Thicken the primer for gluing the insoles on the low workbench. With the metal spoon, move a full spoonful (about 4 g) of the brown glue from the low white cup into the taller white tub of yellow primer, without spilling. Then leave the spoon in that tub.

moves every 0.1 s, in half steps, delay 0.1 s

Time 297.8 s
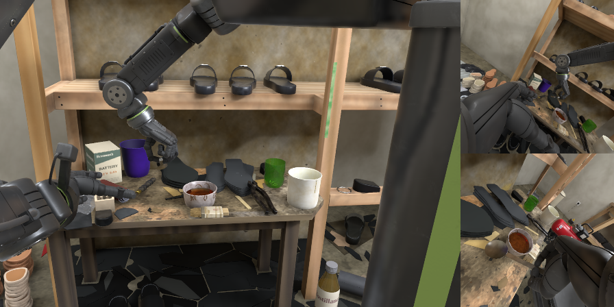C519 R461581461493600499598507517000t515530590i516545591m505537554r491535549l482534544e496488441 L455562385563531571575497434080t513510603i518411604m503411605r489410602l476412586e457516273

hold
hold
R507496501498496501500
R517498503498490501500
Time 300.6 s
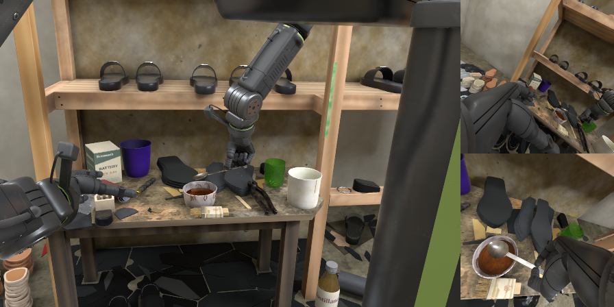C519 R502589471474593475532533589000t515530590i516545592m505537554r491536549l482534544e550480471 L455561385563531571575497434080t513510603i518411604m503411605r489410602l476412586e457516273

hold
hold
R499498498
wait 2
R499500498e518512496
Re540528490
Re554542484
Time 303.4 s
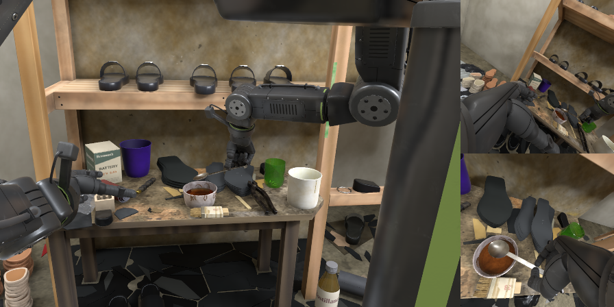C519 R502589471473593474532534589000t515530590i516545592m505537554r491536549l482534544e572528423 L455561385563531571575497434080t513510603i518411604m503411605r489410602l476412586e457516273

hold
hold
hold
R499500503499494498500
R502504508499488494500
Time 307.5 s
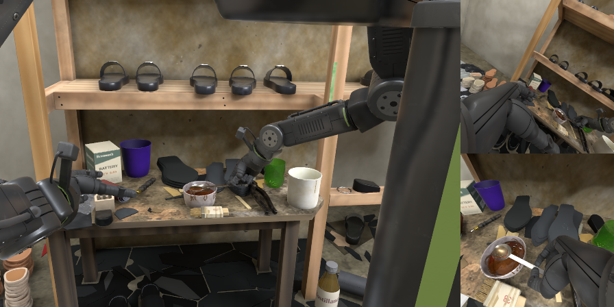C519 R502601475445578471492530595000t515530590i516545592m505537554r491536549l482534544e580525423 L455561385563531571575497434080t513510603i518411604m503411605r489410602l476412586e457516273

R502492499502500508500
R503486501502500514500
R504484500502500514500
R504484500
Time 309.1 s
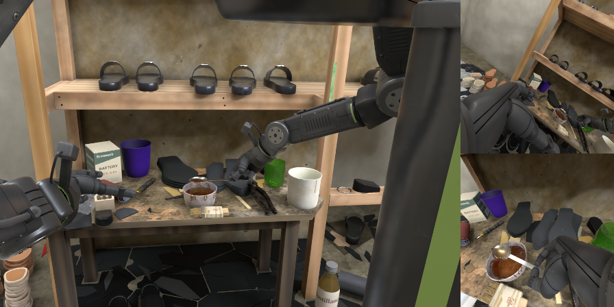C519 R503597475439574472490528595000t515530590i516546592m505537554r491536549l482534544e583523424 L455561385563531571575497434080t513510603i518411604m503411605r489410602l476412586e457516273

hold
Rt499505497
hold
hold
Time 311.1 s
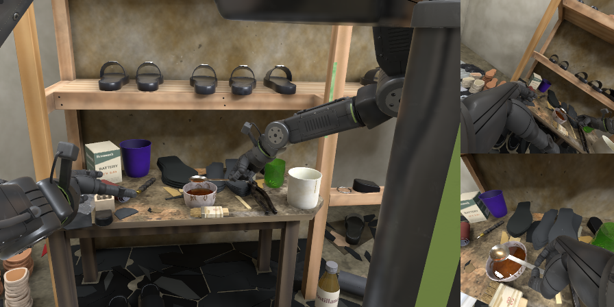C519 R503597475439574472490528595000t514530590i516546592m505537554r491536549l482534544e583523424 L455561385563531571575497434080t513510603i518411604m503411605r489410602l476412586e457516273

hold
hold
hold
R502496499497502493500e500500504
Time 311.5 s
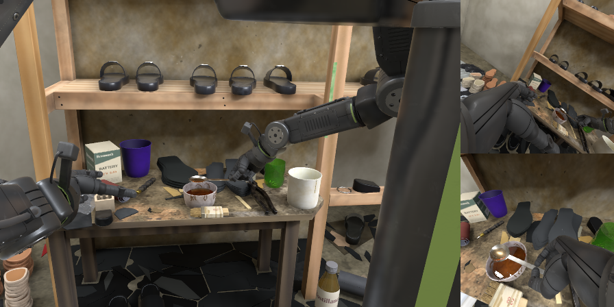C519 R503597475439574472490528595000t514530590i516546592m505537554r491536549l482534544e583523424 L455561385563531571575497434080t513510603i518411604m503411605r489410602l476412586e457516273

R502494499491504486500e497500503
R502490499488506479500
R499488498486506474500
R499488498484508470500
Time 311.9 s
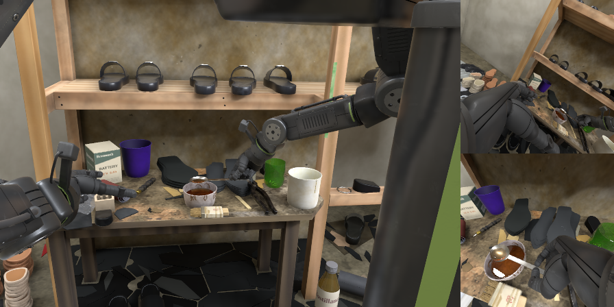C519 R503597475444577470494532594000t514530590i516546592m505537554r491536549l482534544e583523424 L455561385563531571575497434080t513510603i518411604m503411605r489410602l476412586e457516273

R497490499483508468500
R497492499485510467500
R495494498485508467500
R491498500489506466500
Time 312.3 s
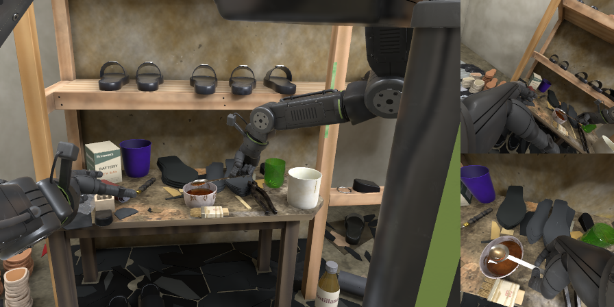C519 R503596475457583465506542591000t514530590i516545592m505537554r491536549l482534544e578524426 L455561385563531571575497434080t513510603i518411604m503411605r489410602l476412586e457516273

R489502501492504464500
R485510500497502464500
R482514499498500468500
R485514500498500477500
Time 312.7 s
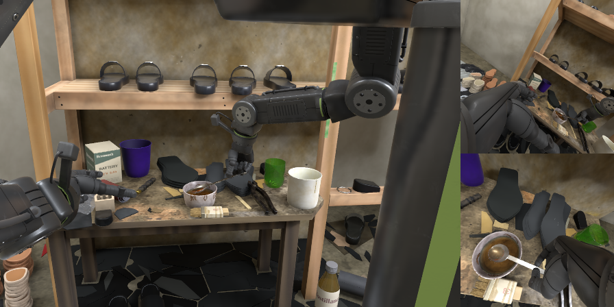C519 R502596475474588461518544588000t513530590i516545592m505537554r491536549l482534544e570525430 L455561385563531571575497434080t513510603i518411604m503411605r489410602l476412586e457516273

R487512501500500485500t502505497
hold
hold
hold
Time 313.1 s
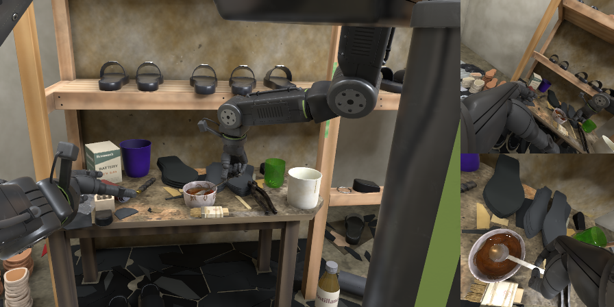C519 R500599475484590461523542588000t514530590i516545592m505537554r491536549l482534544e563526432 L455561385563531571575497434080t513510603i518411604m503411605r489410602l476412586e457516273

hold
R499502498494504496500
R499504498488508492500
hold
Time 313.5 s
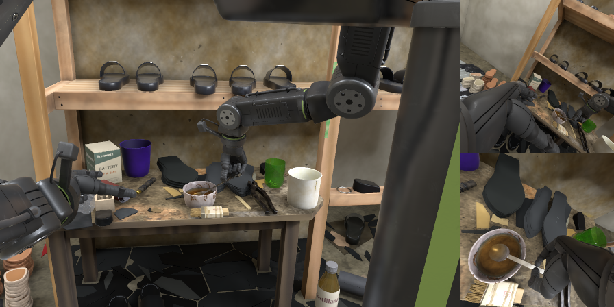C519 R500599475484590460523543587000t514530590i516546592m505537554r491536549l482534544e562526432 L455561385563531571575497434080t513510603i518411604m503411605r489410602l476412586e457516273

R500502500494504501500
R504504500501502517500
R510506498503500536500
R516510497506498557500
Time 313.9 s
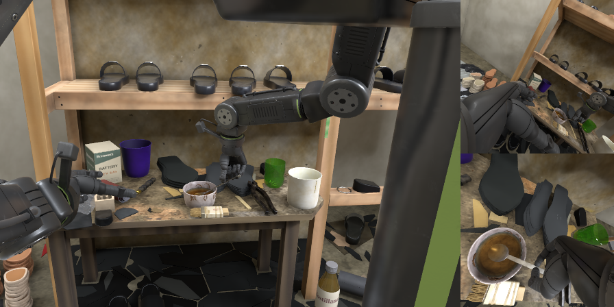C519 R499600475483588456526547584000t514530590i516546592m505537554r491536549l482534544e560526432 L455561385563531571575497434080t513510603i518411604m503411605r489410602l476412586e457516273

R518512496507498572500
R517512499508500580500
R517510499507502576500
R517502503506502557500
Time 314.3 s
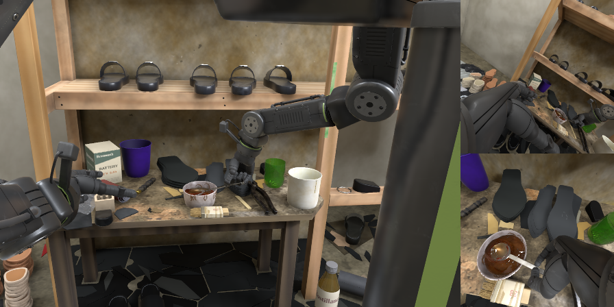C519 R501602474452577458506551586000t515530590i516545592m505537554r491536549l482534544e573526426 L455561385563531571575497434080t513510603i518411604m503411605r489410602l476412586e457516273

R513494505
R508492503502502514500
hold
hold
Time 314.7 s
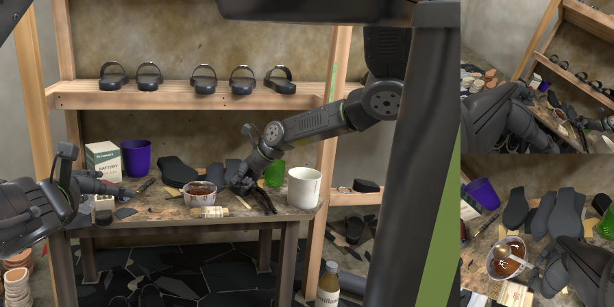C519 R502601474434564460495549587000t515530590i516546592m505537554r491536549l482534544e578525425 L455561385563531571575497434080t513510603i518411604m503411605r489410602l476412586e457516273

R502498499
hold
hold
hold
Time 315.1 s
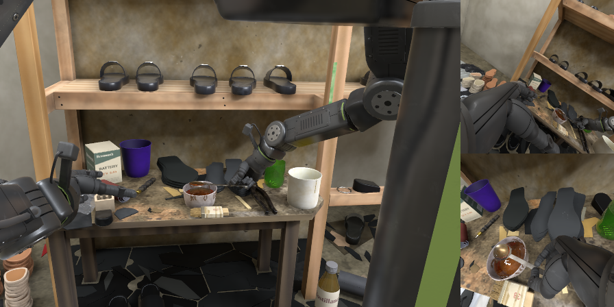C519 R502601474433563461494549587000t515530590i516546592m505537554r491536549l482534544e578525425 L455561385563531571575497434080t513510603i518411604m503411605r489410602l476412586e457516273

hold
hold
hold
hold
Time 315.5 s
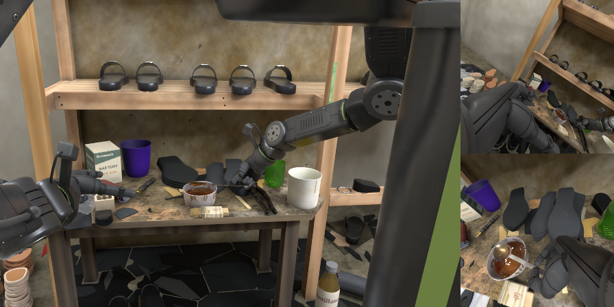C519 R502601474433563461494549587000t515529590i516546592m505537554r491536549l482534544e578525425 L455561385563531571575497434080t513510603i518411604m503411605r489410602l476412586e457516273

hold
hold
R502494495507500501500
R503490492512500503500
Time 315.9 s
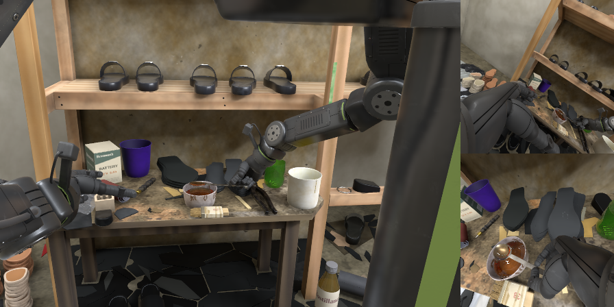C519 R502601474433563461494549587000t515529590i516546592m505537554r491536549l482534544e578525425 L455561385563531571575497434080t513510603i518411604m503411605r489410602l476412586e457516273

R506486493512500503500
R505486496
R504488498
R502490499
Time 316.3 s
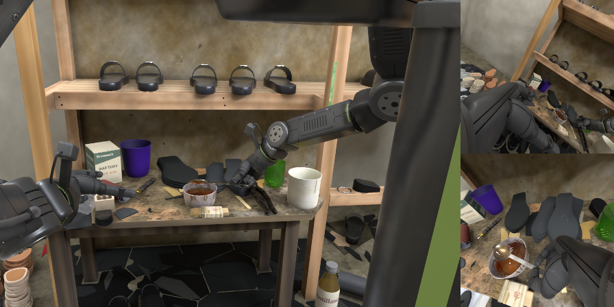C519 R503599474433565464494543590000t515529590i516546592m505537554r491536549l482534544e581525422 L455561385563531571575497434080t513510603i518411604m503411605r489410602l476412586e457516273

R502492499
hold
hold
hold
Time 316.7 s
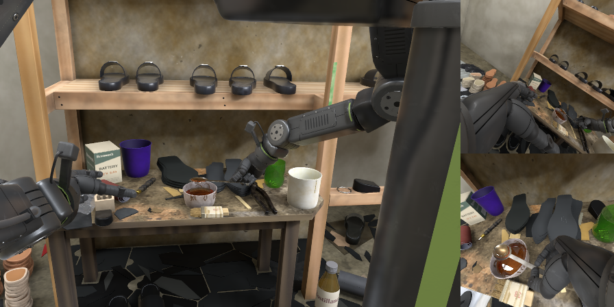C519 R503598474433565465494543590000t515529590i516546592m505537554r491536549l482534544e582525422 L455561385563531571575497434080t513510603i518411604m503411605r489410602l476412586e457516273

hold
hold
hold
hold
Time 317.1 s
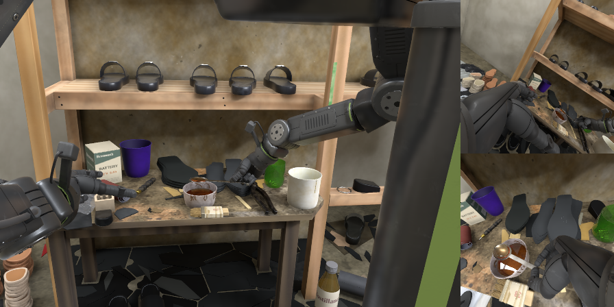C519 R503598474433565464494543590000t515529590i516546592m505537554r491536549l482534544e582525422 L455561385563531571575497434080t513510603i518411604m503411605r489410602l476412586e457516273

hold
hold
hold
hold
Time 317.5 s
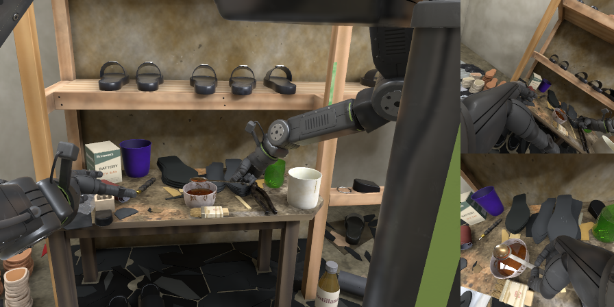C519 R503598474433565464494543590000t515529590i516546592m505537554r491536549l482534544e582525422 L455561385563531571575497434080t513510603i518411604m503411605r489410602l476412586e457516273

hold
hold
hold
hold
